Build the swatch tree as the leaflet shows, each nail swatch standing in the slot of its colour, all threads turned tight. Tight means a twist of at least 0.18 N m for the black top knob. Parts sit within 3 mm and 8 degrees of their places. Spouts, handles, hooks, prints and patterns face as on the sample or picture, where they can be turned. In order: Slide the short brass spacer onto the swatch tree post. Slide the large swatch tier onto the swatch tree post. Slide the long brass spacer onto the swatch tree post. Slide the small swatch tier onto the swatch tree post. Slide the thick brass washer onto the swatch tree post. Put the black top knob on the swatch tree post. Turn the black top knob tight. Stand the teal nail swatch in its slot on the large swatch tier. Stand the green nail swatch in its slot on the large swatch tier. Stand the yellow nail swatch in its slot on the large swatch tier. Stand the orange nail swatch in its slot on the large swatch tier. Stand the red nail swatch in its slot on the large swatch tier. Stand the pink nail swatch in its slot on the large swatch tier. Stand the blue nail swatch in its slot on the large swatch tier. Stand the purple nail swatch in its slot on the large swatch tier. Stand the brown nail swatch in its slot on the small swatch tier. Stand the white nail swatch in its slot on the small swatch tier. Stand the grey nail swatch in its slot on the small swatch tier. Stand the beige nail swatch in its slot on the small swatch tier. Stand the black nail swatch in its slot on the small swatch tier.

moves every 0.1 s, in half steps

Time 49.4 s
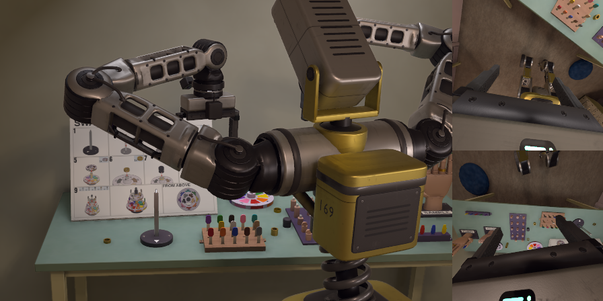C518 R565591605500600500408500461110e636548607 L494604570500600500592500539110e439562525

hold
B504500503
B515500509
B529500518
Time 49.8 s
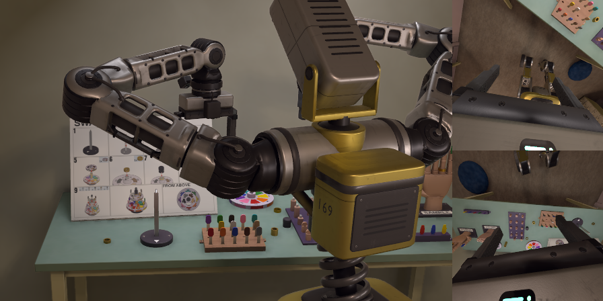C518 R562590608499600500409500459110e634548610 L491603572500600500591500541110e438562526

B543501526
B553502532
B559502536
B561502538
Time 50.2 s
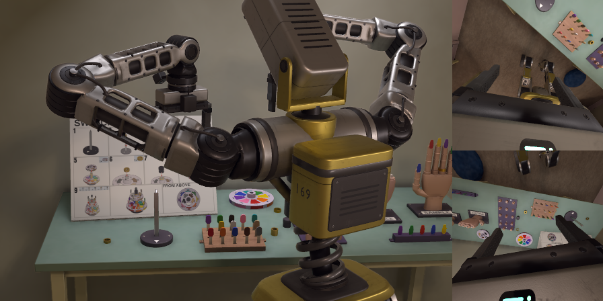C518 R543591629500600500413500450110e616548636 L476604586500600500587500550110e429562534

B559502537
L499500498 B554502533
B545501527
B532501520
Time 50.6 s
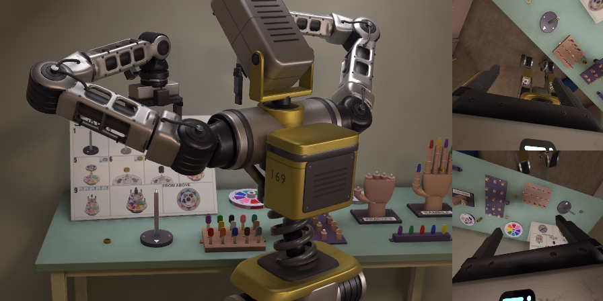C518 R523591646500600500418500442110e594548662 L460604598500600500582500558110e417562541

B518500512
L505498496
hold
hold
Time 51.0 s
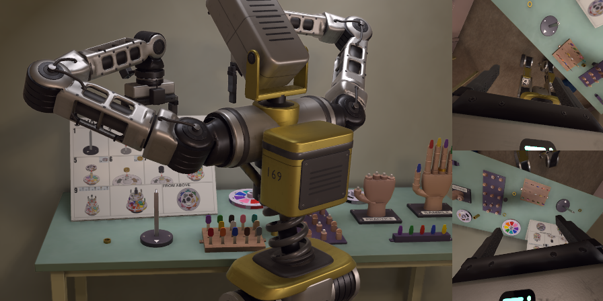C518 R521591648500600500419500441110e589548666 L459603599500600500581500559110e415562543

hold
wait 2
L500500500
hold
hold
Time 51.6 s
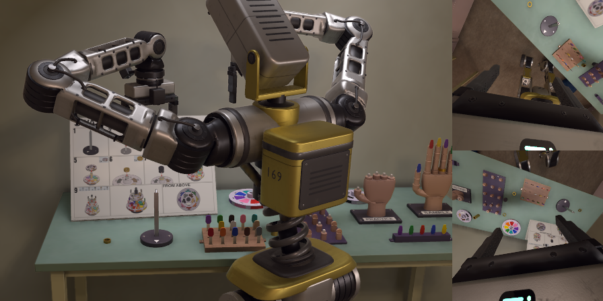C518 R520591648500600500419500441110e589548666 L459604599500600500581500559110e415562542

R507522502495508497500
R517548504491516495460
R526574510485524491460
R530592511481532490460e527544520
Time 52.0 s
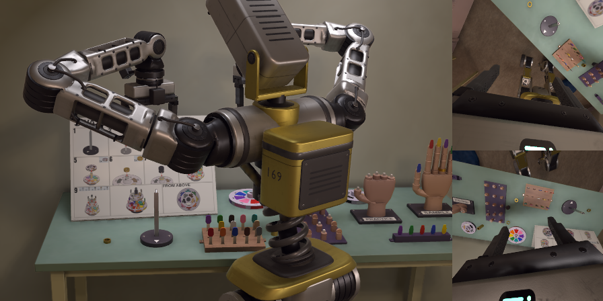C518 R524603649504600491412499453070e592553669 L459604599500600500581500559110e415562543

R533600512477536488460e530548517
R533602512475536489469
R530602511475534492500
R530600511475534495500
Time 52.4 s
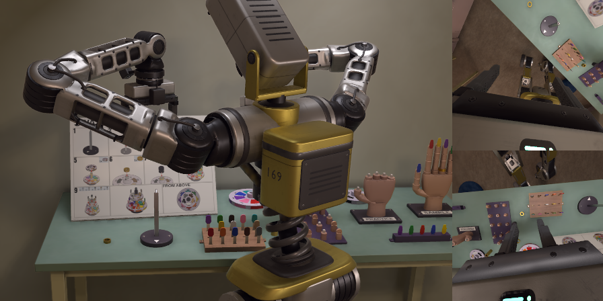C518 R531625652506596471403500478039e598565673 L459604599500600500581500559110e415562542

R530600511476536496500e541558503
R530600511476536496500e544554497
R527598511476536499500e539556494
R526598512474536500500
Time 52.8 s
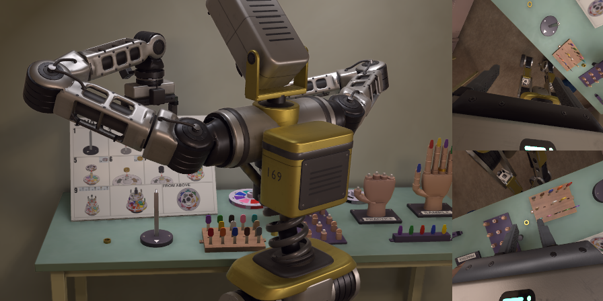C518 R537646654498588453400500505039e607578673 L459604599500600500581500559110e415562542

R527600514474536503500
R527600514475536505500
R524598514477536506500
R521596513478534508500e520552489 Le500498500
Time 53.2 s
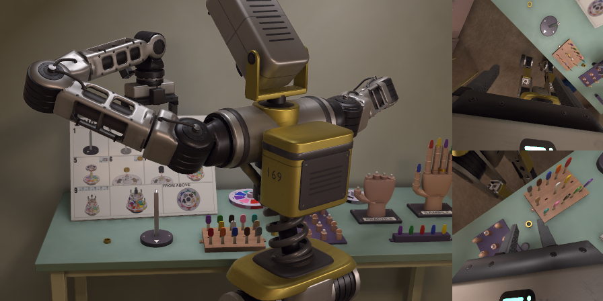C518 R543668657480578440405500531039e613589670 L459604599500600500581500559110e415562542

R518590506481530508500
R510580497485524507500
R498558488493514504500
R493536485497506500500
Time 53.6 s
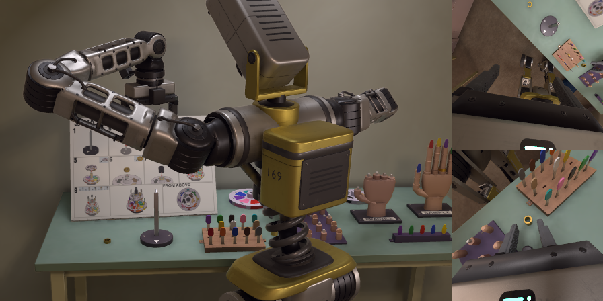C518 R544683656468571437411500545039e613597670 L459604599500600500581500559110e415562542

R495516491
R499504496500500500500
hold
hold
R494512489
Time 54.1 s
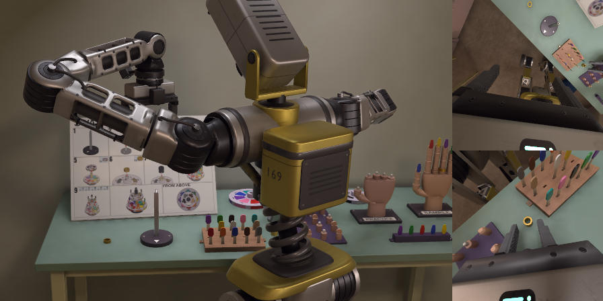C518 R544684655468571437411500545039e613598670 L459604599500600500581500559110e415562542

R488524479
R488526473
R489520478
R494512487
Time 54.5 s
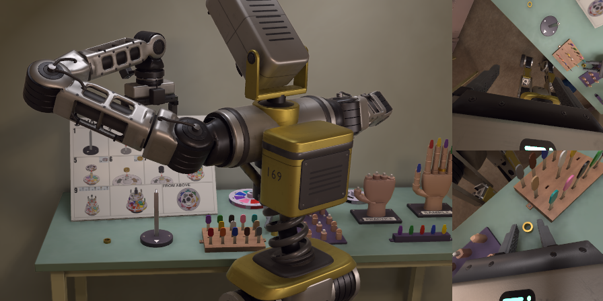C518 R541689650468571437411500545039e610601672 L459604599500600500581500559110e415562542

hold
hold
R500500500500500500474
hold
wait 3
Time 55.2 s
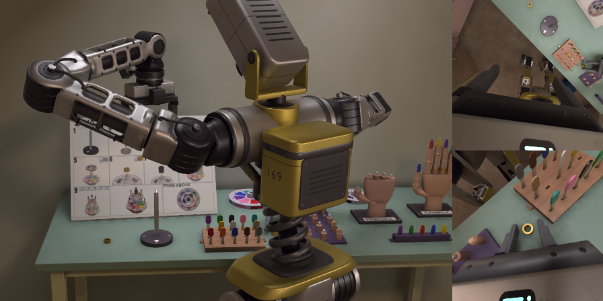C518 R541689650468571437411500545037e609601672 L459604599500600500581500559110e415562542

hold
hold
hold
R500496500
R498478501
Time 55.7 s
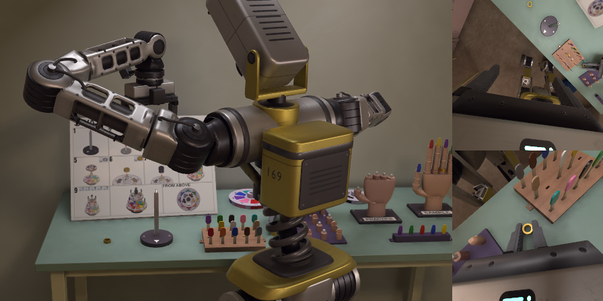C518 R541689650468571437411500545019e610601672 L459604599500600500581500559110e415562542

R496452501
R486424499
R475408495
R457406492e500470503
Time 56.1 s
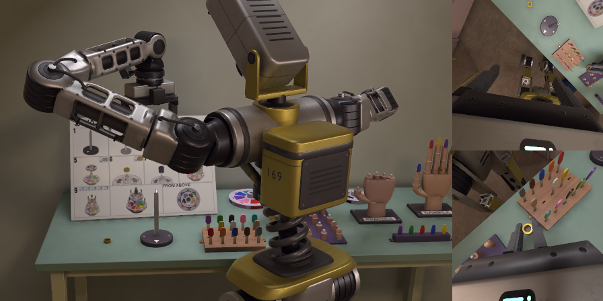C518 R538675649468571437411500545019e614596670 L459604599500600500581500559110e415562542

R439414488e479472515
R420430488e453476528
R410446486
R401460483
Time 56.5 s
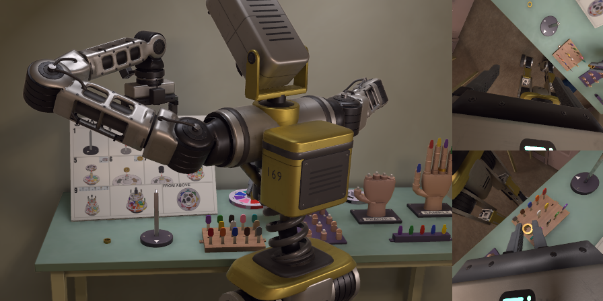C518 R522659647469571437411501545019e605590675 L459604599500600500581500559110e415562543

R396468484
R395472483
R396474484e407488519
R398474483e406486512
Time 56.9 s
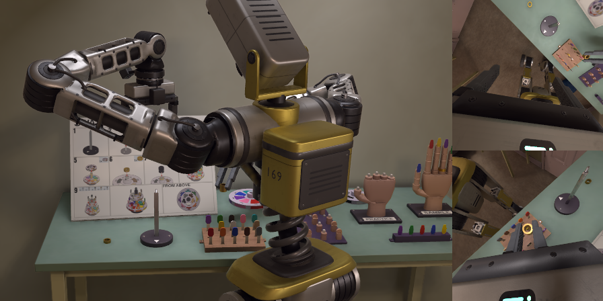C518 R500653643469571437411501545019e585588681 L459604599500600500581500559110e415562543

R396472484e403486505
R395470483
R395472483
R398474483
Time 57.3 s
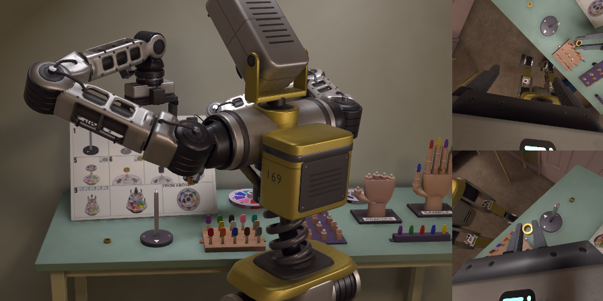C518 R478647639469571437411501545019e563586680 L459604599500600500581500559110e416563543

R401476483
R413488486
R430502490
R459516495
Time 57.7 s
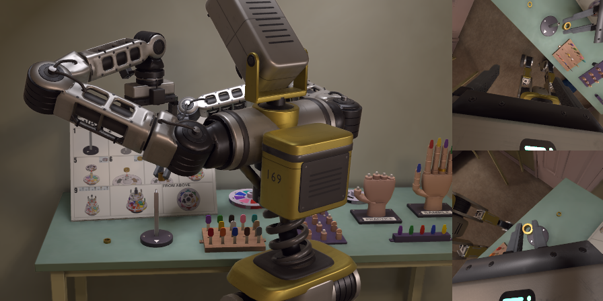C518 R459644636469571437411501545019e546588676 L458604599500600500581500559110e416563543

R482526497
R496520501e493508498
Re496494498
hold
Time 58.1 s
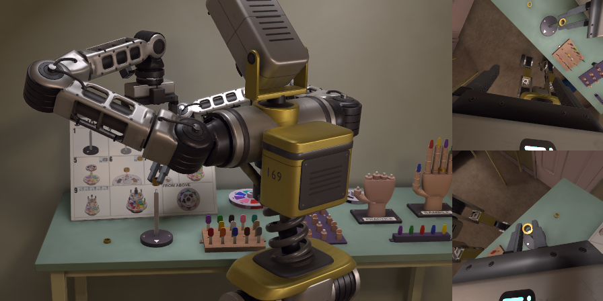C518 R456647636468571437411500545019e543589675 L459603599500600500581500559110e415562543

hold
R500508500
R502516499
R502522499
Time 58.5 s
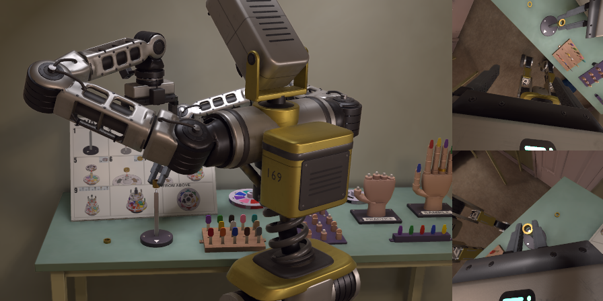C518 R457649636468571437411500545019e543590675 L459604599500600500581500559110e415562542

R500522500
R500522500
R500522500
R500532500
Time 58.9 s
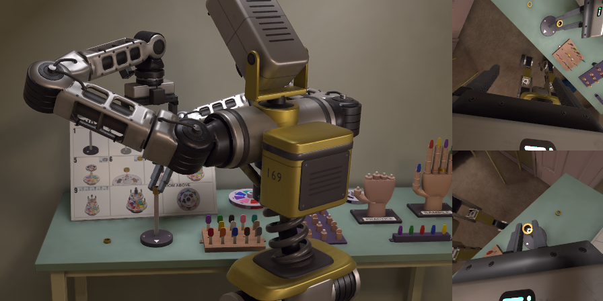C518 R457654636468571437411500545019e543593674 L459604599500600500581500559110e415562542

R500544500
R500552500
R500556500
R500558500
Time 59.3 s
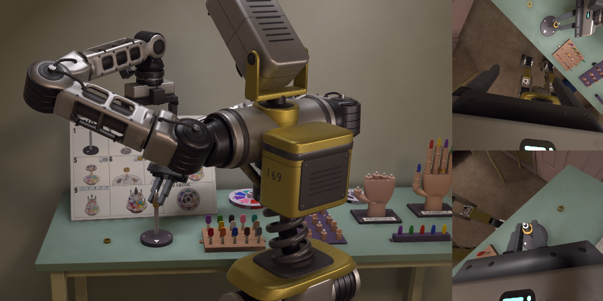C518 R457665636468571437411500545019e541600673 L459604599500600500581500559110e415562542

R500558500
R500558500
R500558500
R500556500
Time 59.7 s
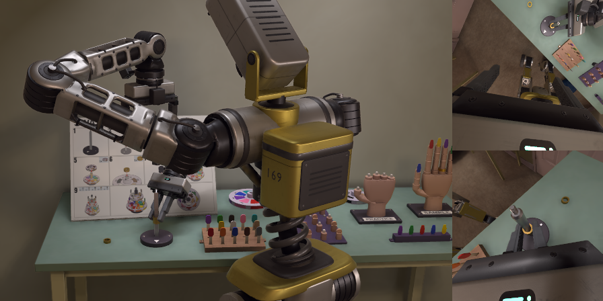C518 R457677636468571437411500545019e540608671 L459604599500600500581500559110e415562542

R500552500
R500538500
R500524500
R500510500
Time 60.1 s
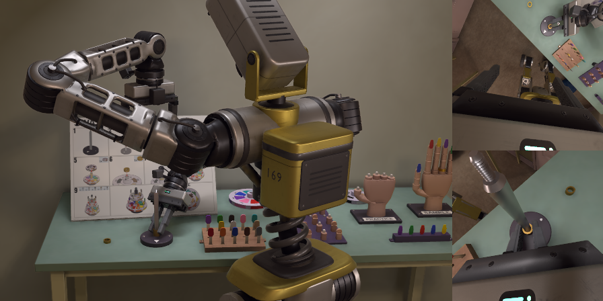C518 R457686636468571437411500545019e538614668 L459604599500600500581500559110e415562542

hold
hold
R500500500500500500513
hold
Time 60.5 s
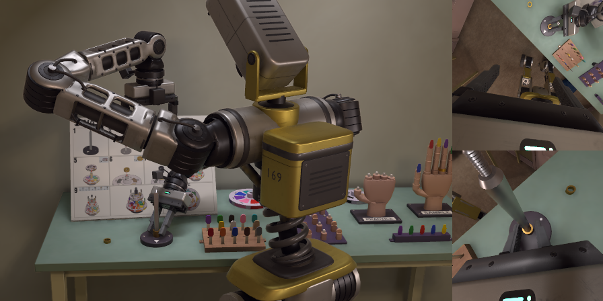C518 R457686636468571437411500545032e538614668 L459604599500600500581500559110e415562542

hold
hold
R504492507
R511478522
R522458539
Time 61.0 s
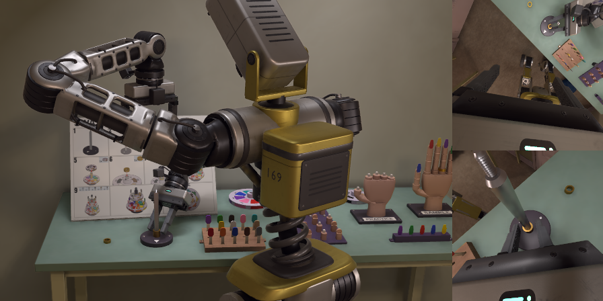C518 R458684638468571437411500545032e540613669 L458604599500600500581500559110e415562542

R533444553500502500500e542454533
R547440563502506499514
R559444565503510497500
R571454561503516497500
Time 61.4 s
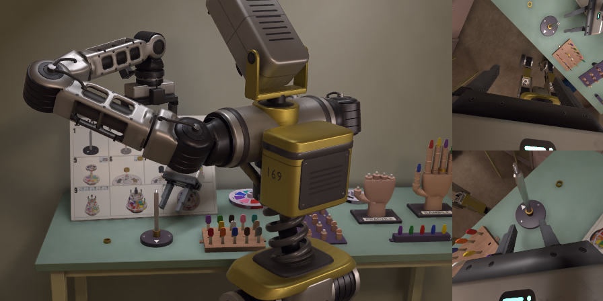C518 R467672651466572439413500549046e551603677 L458604599500600500581500559110e415562542

R583468556503522497500
R592484551505526496500
R597498545506528495500e607464510
R595508543506530495500e602468501
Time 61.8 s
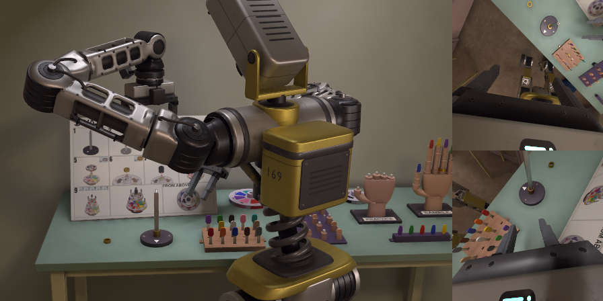C518 R486668662457575449424500564046e574595681 L459604599500600500581500559110e415562542

R593512547505534493500e596476494
R591512557505536493500
R586510567505536493500
R579514574505536491500
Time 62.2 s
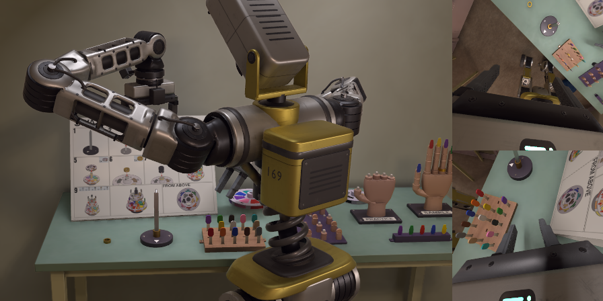C518 R506670674449579465443500582046e595591679 L459604599500600500581500559110e415562542

R575514581505534491500
R570512588504536492500
R565512592504536492500
R559512597504536492500
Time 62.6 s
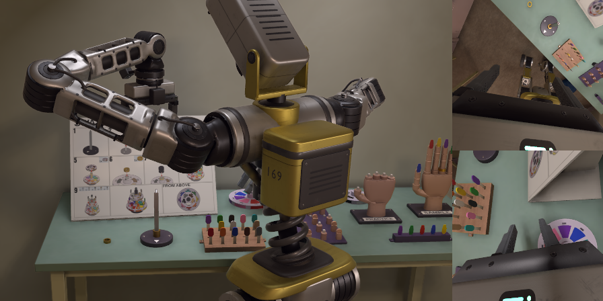C518 R521673692447583481467500594046e606591674 L459604599500600500581500559110e415562542

R553512599502534490500
R542514592501532492500
R528522578502526493500
R513528554501518494500
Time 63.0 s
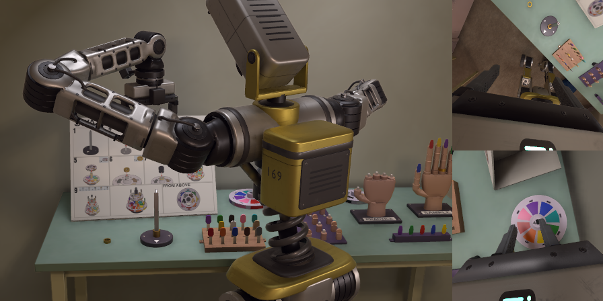C518 R530676712449586494490500599046e606592674 L459604599500600500581500559110e415562542

R497528528500510497500
R492522509502504499500
R494512502
hold
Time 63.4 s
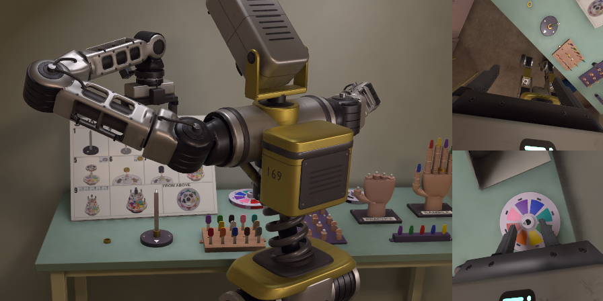C518 R530681715450587497494500600046e602594676 L459604599500600500581500559110e415562542

hold
hold
R492512499
R486526499
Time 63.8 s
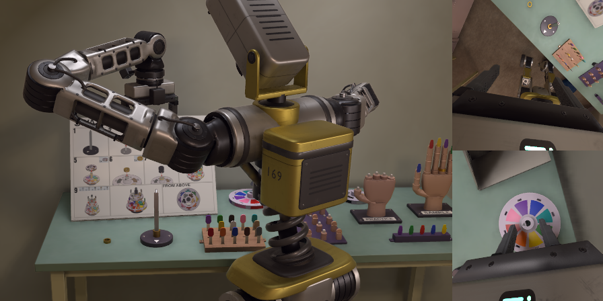C518 R528682715450587497494500600046e601595676 L459604599500600500581500559110e415562542

R483532498
R486526499
R492514499
hold
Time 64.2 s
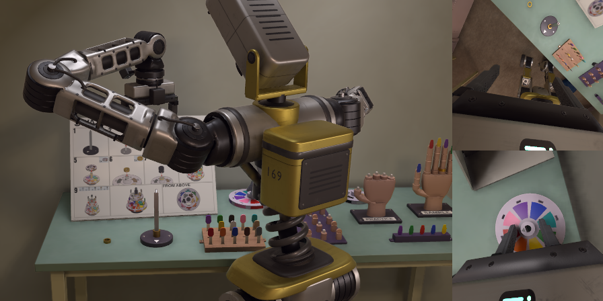C518 R526687715450587497494500600046e598598677 L459604599500600500581500559110e415562542

hold
R500500500500502500474
hold
R500500500500500500500
hold
R500496500
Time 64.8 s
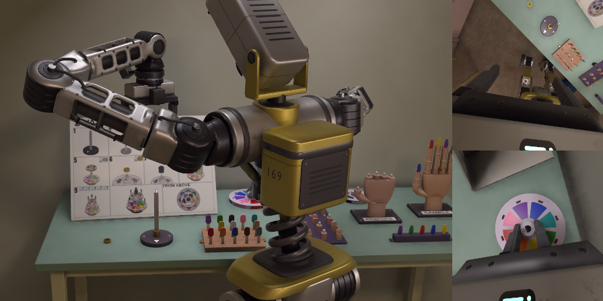C518 R526687715450587497495500600027e598598677 L459604599500600500581500559110e415562542

R500474500500500500504
R499446498
R496416493
R496396485
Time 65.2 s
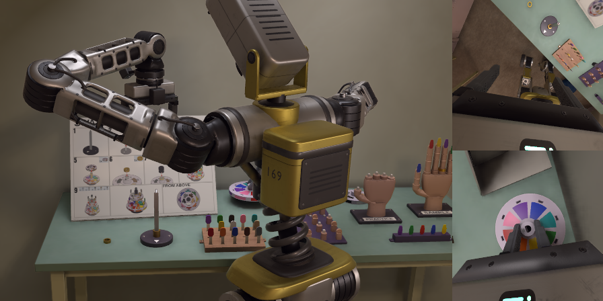C518 R526677714450587497495500600027e601593676 L459604599500600500581500559110e415562542

R490388475
R484394461
R477406444500502500500
R471420428
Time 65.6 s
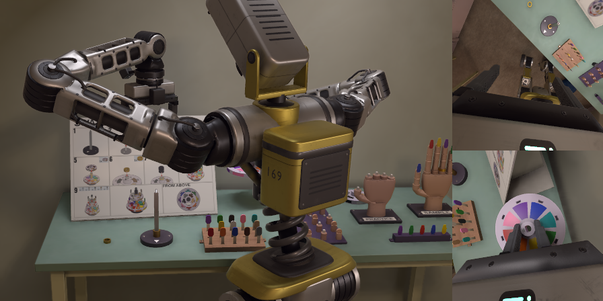C518 R523655706450587498495500600027e609584673 L459604599500600500581500559110e415562542

R467440413498502501500
R462460404498504501500
R457476401
R451484400500502500500
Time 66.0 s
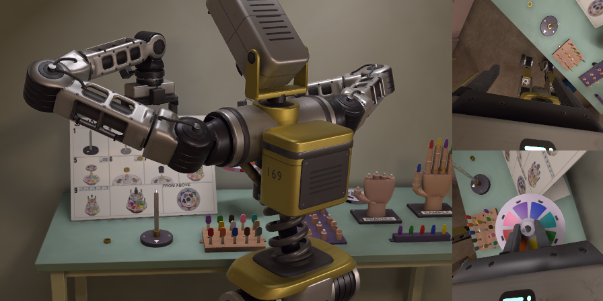C518 R515646687450587499497500600027e610580671 L459604599500600500581500559110e415562543

R443488402498504501500
R435488408498504501500e435466522
R427488415
R421486420500504500500
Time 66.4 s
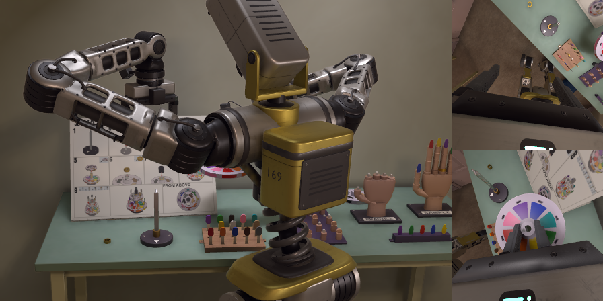C518 R501643667450587500499500600027e597573676 L459604599500600500581500559110e415562543

R418488425
R414488431498504501500e384476507
R409488437498504501500e382478499
R405488441498504501500e382482489
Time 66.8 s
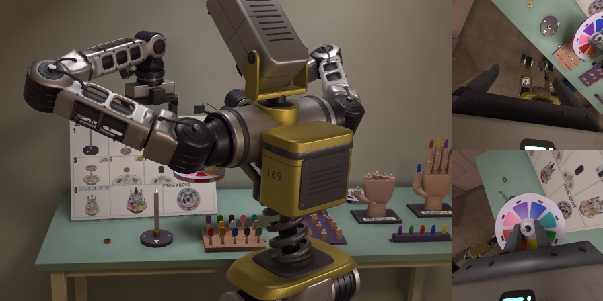C518 R483641652450587501502500600027e572568678 L459604599500600500581500559110e415562543

R401488446500504500500
R402488451500504500500
R412498456
R428508463500502503500
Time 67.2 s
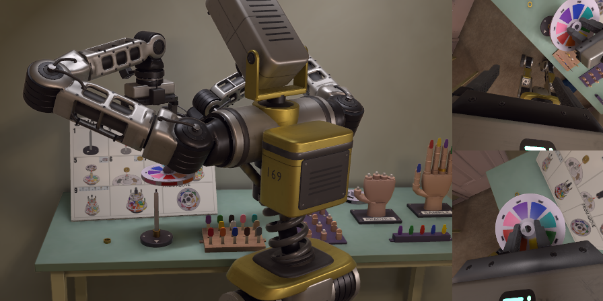C518 R462640641451587502504500600027e548567673 L458604599500600500581500559110e415562543

R457520479
R482526494
R497518503500502500500e489506496
hold
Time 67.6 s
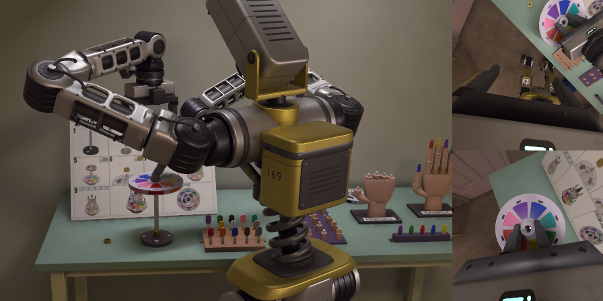C518 R456645638450587503505500600027e541571671 L459604599500600500581500559110e415562542

R501498502
hold
hold
hold
R500506500
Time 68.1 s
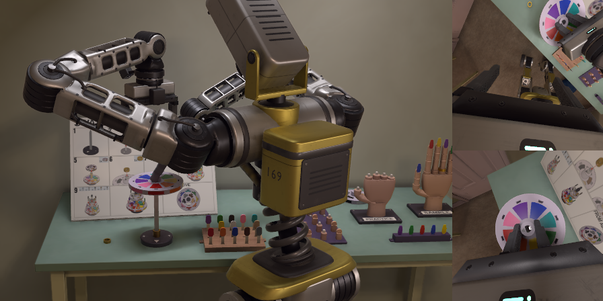C518 R456645638450587503506500600027e541570671 L459604599500600500581500559110e415562542

R500516500
R500520500
R500520500
R502520499
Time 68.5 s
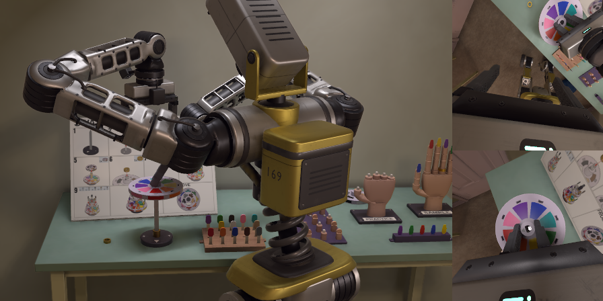C518 R456649638450587503506500600027e540573671 L458604599500600500581500559110e415562542

R502522499
R500532500
R502546499
R502554499e490532500
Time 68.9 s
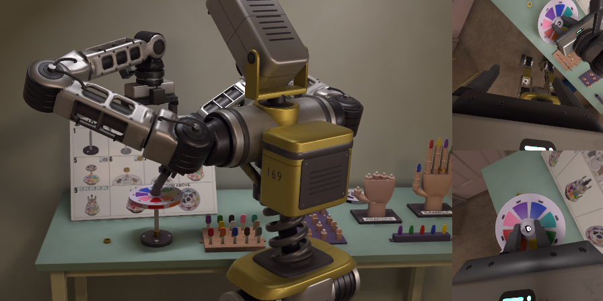C518 R456657638450587503506500600027e538578671 L458604599500600500581500559110e415562542

R500558500e489534499
R500558500e487538497
R502558499e492544499
R502556499e489542496
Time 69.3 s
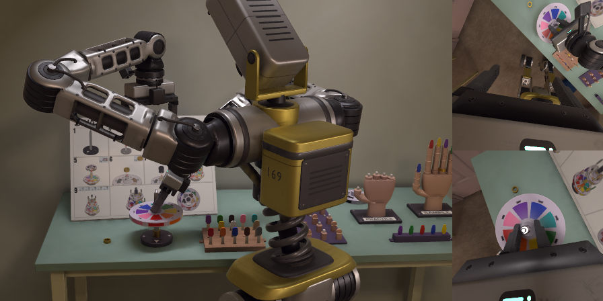C518 R456669638450587503506500600027e536586671 L459603599500600500581500559110e415562542

R502552499e495538497
R500538500e495526497
R502524499
R500508500
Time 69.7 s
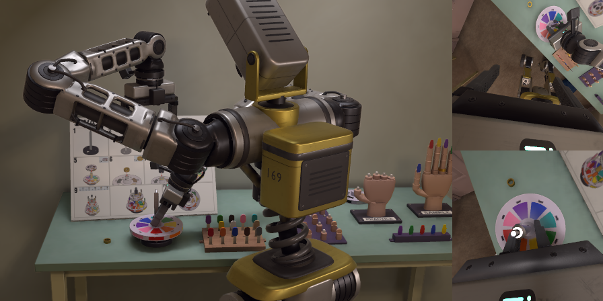C518 R456679638450587503506500600027e535593670 L458604599500600500581500559110e415562542

R500502500
hold
hold
R502500499500500500513
hold
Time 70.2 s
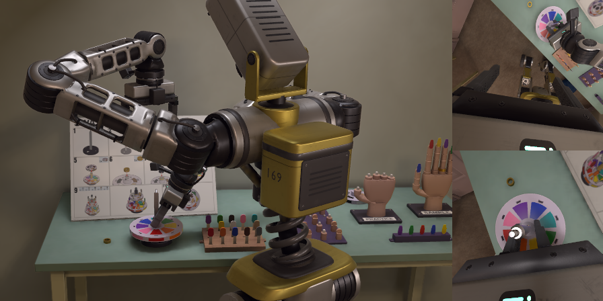C518 R456679638450587503506500600039e534593670 L459604599500600500581500559110e415562542

hold
hold
R501498502
R511480501
R526458500
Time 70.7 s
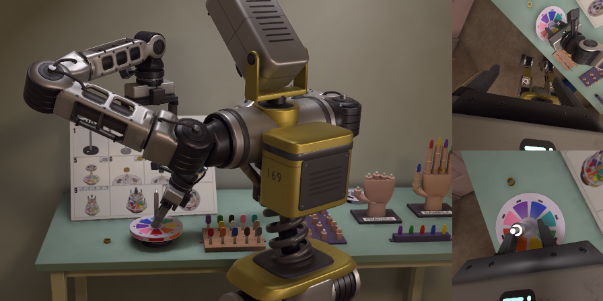C518 R457677638450587503506500600040e535592671 L458604599500600500581500559110e415562542

R548440507499506498500
R569434518499514496500e558446527
R585448534499524493500e570450528
R595470546498532491500e574466524
